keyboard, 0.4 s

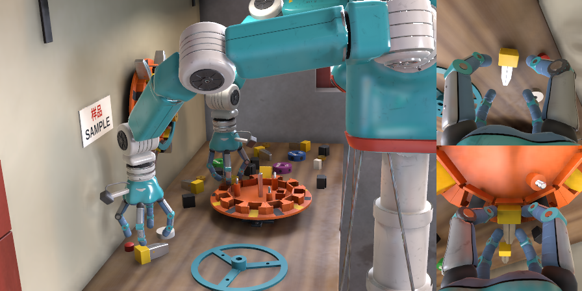R 1 513 1412, 1 100 -1, -100 1 -6, 39, tips 0 -30 123, 30 0 123, 0 22 123, -22 0 123. L -179 528 1122, 0 100 0, -100 0 6, 67, tips 0 40 124, 41 0 123, 0 -40 123, -41 0 123. Base. Camera 592, -1 29 96, 100 5 0

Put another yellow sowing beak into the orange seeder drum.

R> r8 z27 thumb 0 -11 0 index 11 0 0 middle 0 15 0 ring -15 0 0
